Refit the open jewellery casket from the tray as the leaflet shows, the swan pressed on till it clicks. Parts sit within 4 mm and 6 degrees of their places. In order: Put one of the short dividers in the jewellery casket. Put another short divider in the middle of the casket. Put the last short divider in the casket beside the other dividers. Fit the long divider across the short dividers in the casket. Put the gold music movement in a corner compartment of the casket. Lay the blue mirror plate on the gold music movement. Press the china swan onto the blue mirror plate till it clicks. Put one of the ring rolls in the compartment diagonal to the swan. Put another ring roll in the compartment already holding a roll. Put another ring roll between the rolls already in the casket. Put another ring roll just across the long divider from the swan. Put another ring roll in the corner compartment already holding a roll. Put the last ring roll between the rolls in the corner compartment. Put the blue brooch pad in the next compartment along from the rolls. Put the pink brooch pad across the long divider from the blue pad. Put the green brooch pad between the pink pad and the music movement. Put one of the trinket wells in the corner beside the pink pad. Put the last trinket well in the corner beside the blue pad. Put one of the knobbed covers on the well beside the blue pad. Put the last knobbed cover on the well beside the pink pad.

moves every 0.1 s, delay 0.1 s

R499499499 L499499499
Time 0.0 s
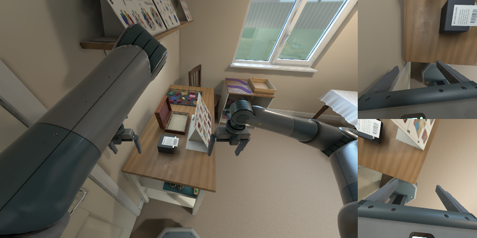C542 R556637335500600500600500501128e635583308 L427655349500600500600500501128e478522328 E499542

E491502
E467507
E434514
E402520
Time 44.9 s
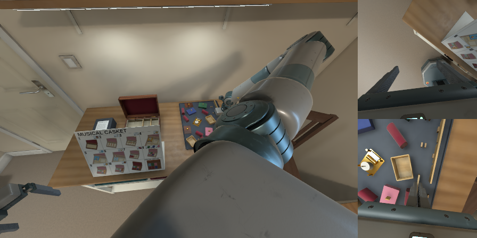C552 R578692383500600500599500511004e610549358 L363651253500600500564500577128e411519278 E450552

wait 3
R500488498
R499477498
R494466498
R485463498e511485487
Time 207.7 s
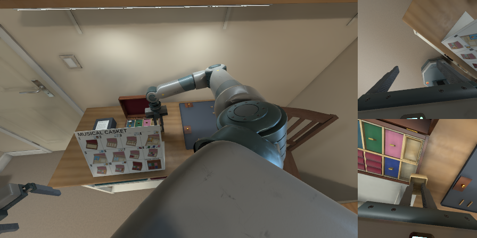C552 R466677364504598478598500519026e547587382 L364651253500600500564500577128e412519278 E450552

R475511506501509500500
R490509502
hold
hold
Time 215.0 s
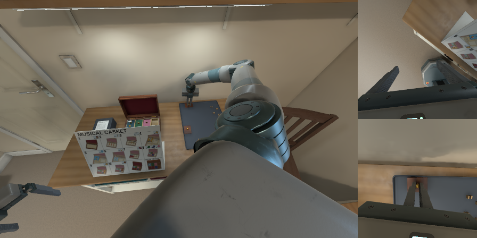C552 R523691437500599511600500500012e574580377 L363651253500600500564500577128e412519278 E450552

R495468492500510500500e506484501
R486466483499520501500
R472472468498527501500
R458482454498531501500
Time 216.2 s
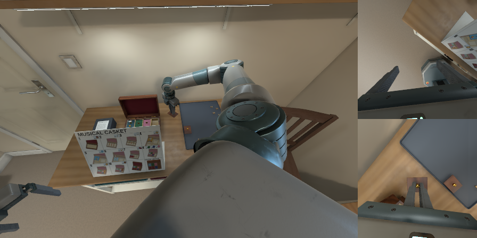C552 R487678398506600505562500421012e562582381 L364651253500600500564500577128e412519278 E450552

R446497441500535499500
R447498442500533499500
R451501447500532499500
R459505454500529498500
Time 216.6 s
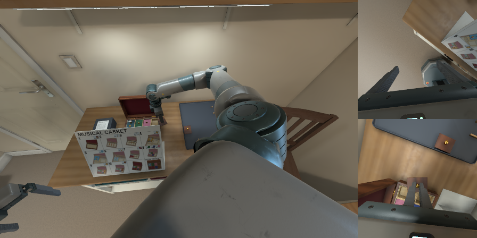C552 R466677377509600501520499402012e541591381 L364651253500600500564500577128e412519278 E450552

R473508469500523499500
R486510483501516499500
R495507493501509500500
hold
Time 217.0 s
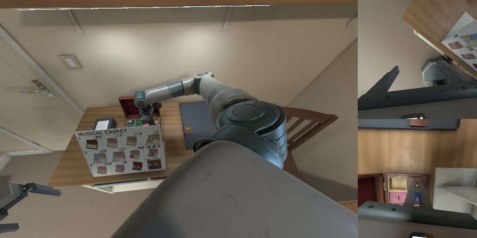C552 R458680367511599499496499400012e534596379 L364651253500600500564500577128e413519278 E450552

hold
hold
hold
R500500498
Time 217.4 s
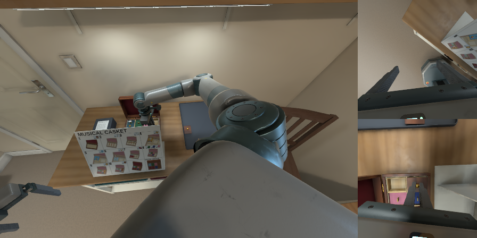C552 R457681367510599499492500400012e533597379 L364651253500600500564500577128e412519278 E450552

hold
R500502499
R500503499
R500505499
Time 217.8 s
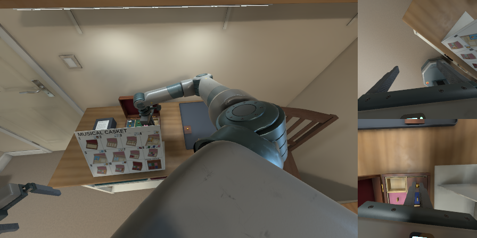C552 R457681367511599499492500400012e533597379 L364651253500600500564500577128e413519278 E450552

R500505499
R500505499
R500505499
R500504499
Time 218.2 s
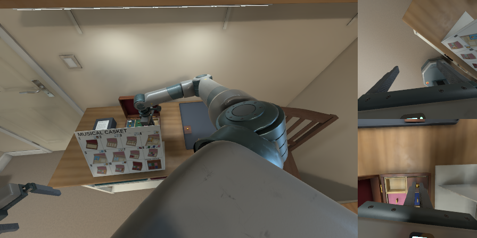C552 R457684367511599499492500400012e533598378 L364651253500600500564500577128e413519278 E450552

hold
hold
hold
R501498498
R502496498501500501500
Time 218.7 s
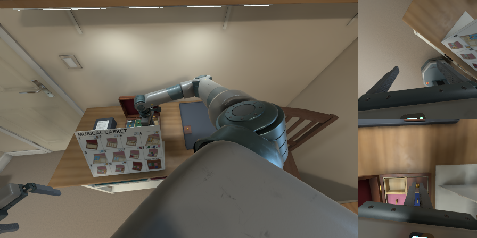C552 R457685367511599499492500400012e532599378 L364651253500600500564500577128e412519278 E450552

hold
hold
R500499498
R500501498
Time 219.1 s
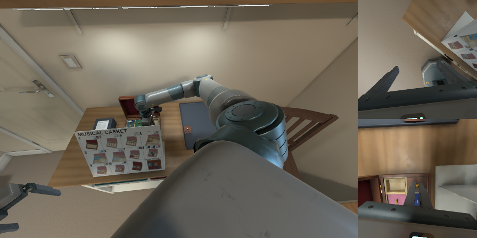C552 R458684366510600500492501400012e533598378 L364651253500600500564500577128e412519278 E450552

R500503499
R500503499
R500502499
hold
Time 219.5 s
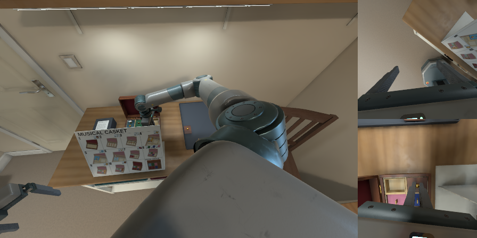C552 R458685367510600500492500400012e533599378 L364651253500600500564500577128e412519278 E450552

hold
R500501499
R500499500500499500500
R500497500
R500496500
R500497500
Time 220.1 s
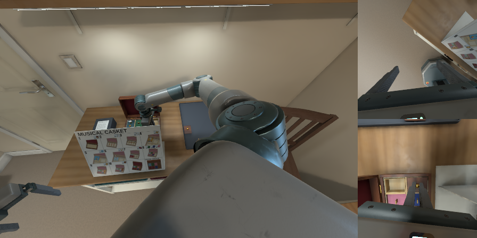C552 R458685367510600500493500400012e533598378 L364651253500600500564500577128e413519278 E450552

R500499499
R500501499
R500502499
R500503499
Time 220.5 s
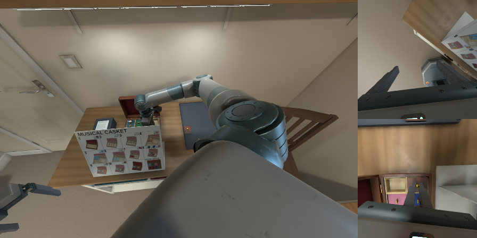C552 R457685367510600500493500400012e533598378 L364651253500600500564500577128e413519278 E450552

hold
hold
hold
hold
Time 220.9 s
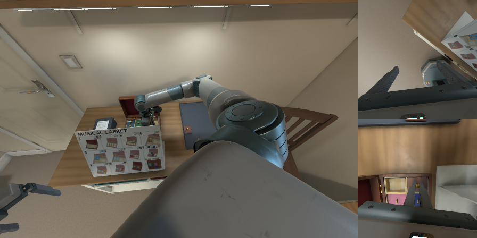C552 R457685367510599500493500400012e533599378 L364651253500600500564500577128e412519279 E450552

R500502499
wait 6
R500500499
R500500499500501501510
R500499499499501501508
hold
R501498499500500500500
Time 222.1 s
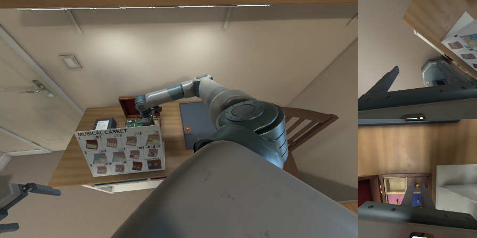C552 R457685367509600499492500400020e533599378 L364651253500600500564500577128e413519278 E450552

R501497498
R501488498
R501479499500497500500
R508477502499486501500
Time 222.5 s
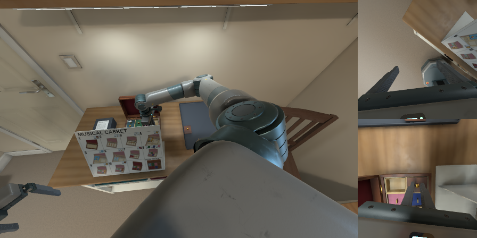C552 R457683367509600499493500400020e534598378 L364651253500600500564500577128e413519278 E450552

R520481506498472502500
R540489512497462502500
R557495517497456502500
R567499518497453502500
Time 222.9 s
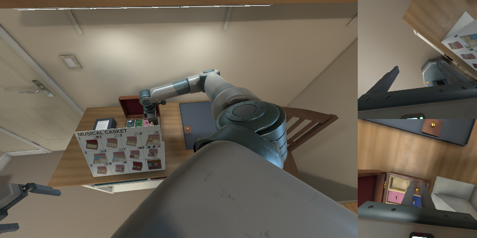C552 R466677370507600500525498403020e541593380 L364651253500600500564500577128e413519278 E450552

R570501515497451503503
R569502509497450503500
R569502504498449503500
R571503497498450502500
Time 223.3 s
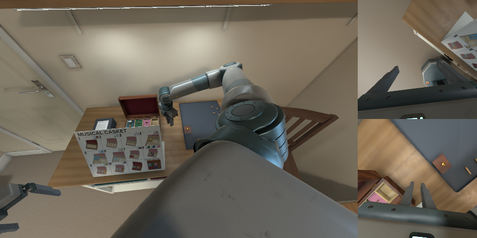C552 R489678375504600500574497433023e564583380 L364651253500600500564500577128e412519278 E450552

R571504492499452502500
R563506490499456502500
R549508491499460502500
R530510494499469501500
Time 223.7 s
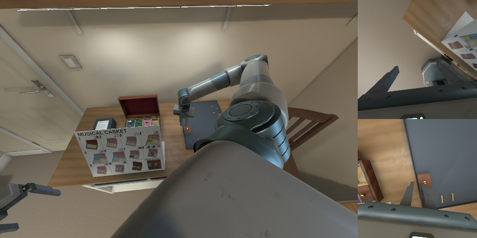C552 R512680373501600500598499483023e584573374 L363651253500600500564500577128e412519278 E450552

R515510497500479501500
R505506498500489500500
hold
hold
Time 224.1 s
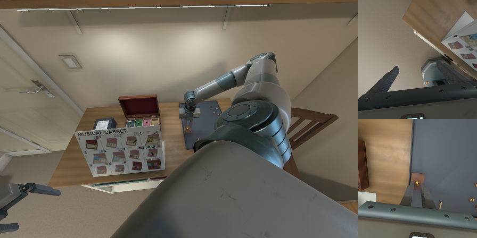C552 R517683373500600500600500507023e590570372 L363651253500600500564500577128e412519278 E450552

hold
R500508499
R500516499500499500500
R500521499e489510504
R499520499
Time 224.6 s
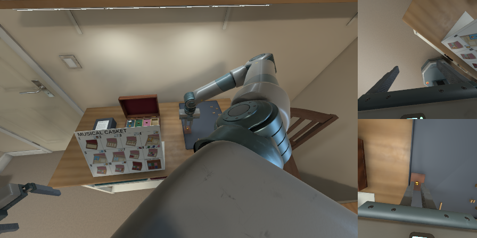C552 R517686373500600500600500508023e588572373 L363651253500600500564500577128e412519278 E450552

R500513499
R500507498
hold
hold
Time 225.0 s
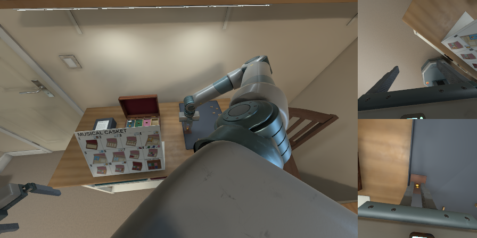C552 R517692372500600500600500508023e586574373 L364651253500600500564500577128e412519278 E450552

hold
R500499499501500500477
hold
hold
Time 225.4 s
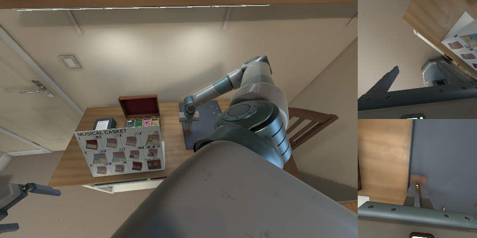C552 R517692373500600500600500508013e586574373 L363651253500600500564500577128e412519278 E450552

hold
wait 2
R500488499
R498476499
R486466502
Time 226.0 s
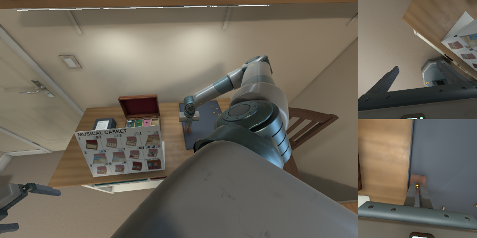C552 R517690373500600501600500508012e586574373 L364651253500600500564500577128e412519278 E450552

R470464504
R449472509
R433483513
R422491516500499500500
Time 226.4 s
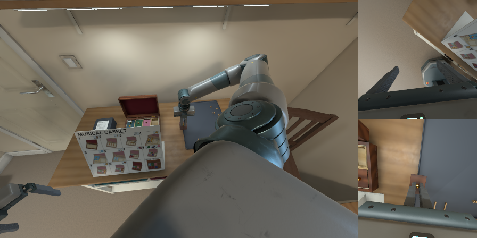C552 R506680375500600500600500508012e584573375 L363651253500600500564500577128e411519279 E450552

R419495516e429524519
R418496516
R419496516
R424498514501499500500
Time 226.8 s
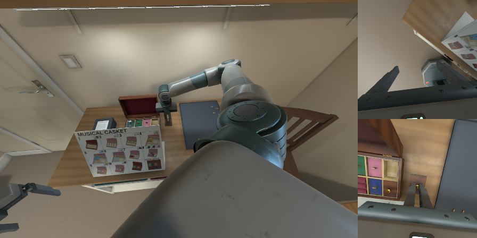C552 R479678381501600500600499509012e562581381 L364651253500600500564500577128e412519278 E450552

R433501512
R451506509501499501500
R471510505
R487509502
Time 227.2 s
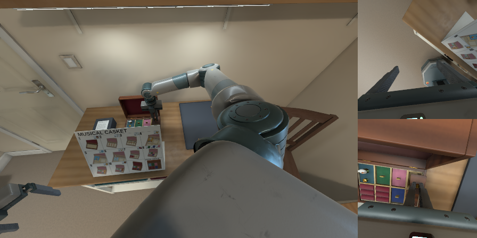C552 R458680385501600500599499510012e540587382 L364651253500600500564500577128e413519278 E450552

hold
hold
hold
hold
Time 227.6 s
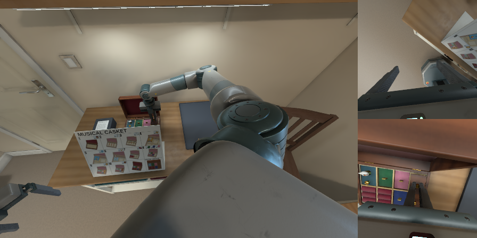C552 R455682386500600500599500510012e537588382 L364651253500600500564500577128e412519278 E450552

hold
R500500499
R501502499
R501503499
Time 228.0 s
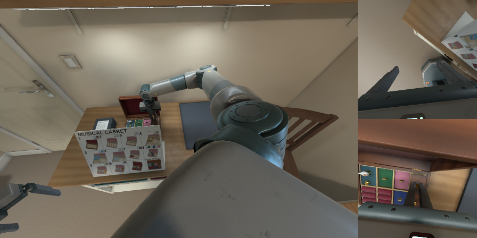C552 R455682386500600500599500510012e537588382 L364651253500600500564500577128e412519278 E450552

R500504499
R500505498
R500505498
R500505498
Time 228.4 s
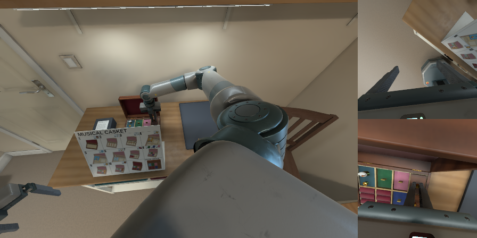C552 R455684386500600500599500510012e536589382 L364651253500600500564500577128e412519278 E450552

R500504499
hold
hold
hold
R500500499500500500510
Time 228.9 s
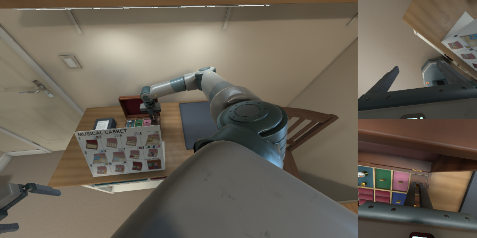C552 R455685386500600500599500510012e536590382 L364651253500600500564500577128e412519278 E450552

R500500499500500500508
hold
hold
R500493498
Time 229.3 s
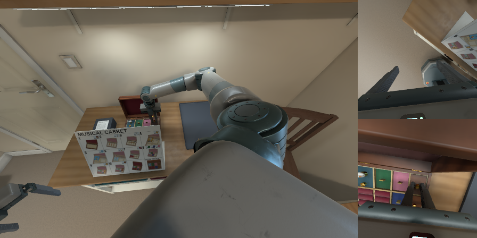C552 R455686386500600500599500510020e536590381 L364651253500600500564500577128e412519278 E450552

R501484498
R500474498501500500515
R500467497
R496463494500500500534
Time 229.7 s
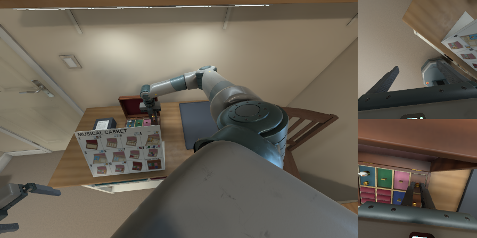C552 R455682386500600500599500510032e537588382 L364651253500600500564500577128e413519278 E450552

R492460488
R485459479499500500532
R478460470
R474465465500500499524
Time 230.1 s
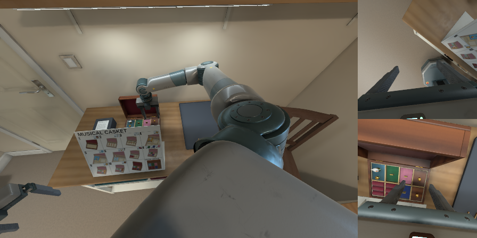C552 R453669383500600500599500510095e536583383 L364651253500600500564500577128e412519278 E450552

R474471465
R479478469500500500509
R485484477
R491490485
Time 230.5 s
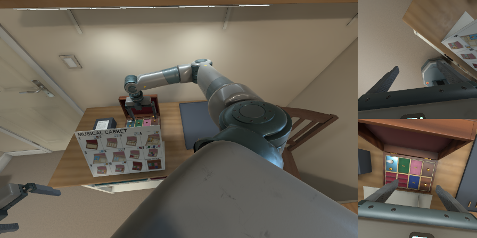C552 R444658372500600501599500510128e528581384 L364651253500600500564500577128e413519278 E450552

hold
hold
R499499498
hold
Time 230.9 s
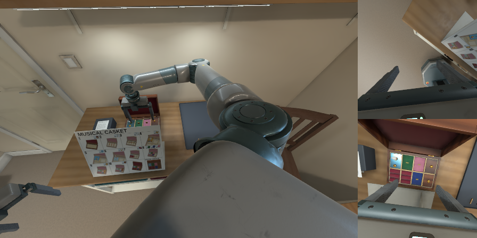C552 R442656368500600500599500510128e526581384 L364651253500600500564500577128e413519278 E450552

hold
hold
hold
hold
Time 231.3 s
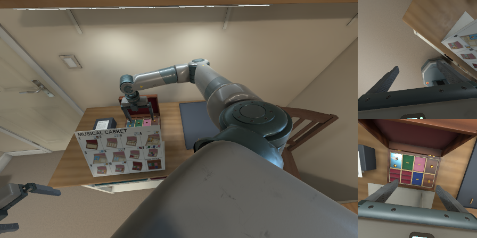C552 R442656368500600500599500510128e525581384 L364651253500600500564500577128e413519278 E450552

hold
hold
hold
hold
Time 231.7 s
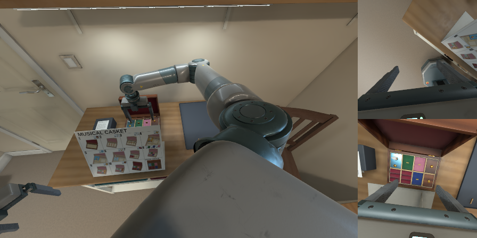C552 R442656368500600500599500510128e525581384 L364651253500600500564500577128e413519278 E450552

hold
hold
hold
hold
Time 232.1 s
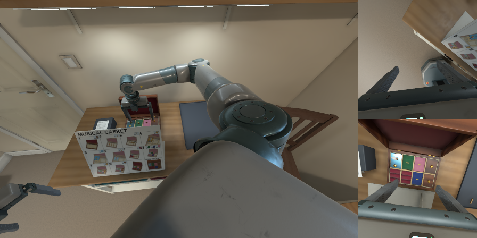C552 R442656368500600500599500510128e525581384 L364651253500600500564500577128e413519278 E450552

done
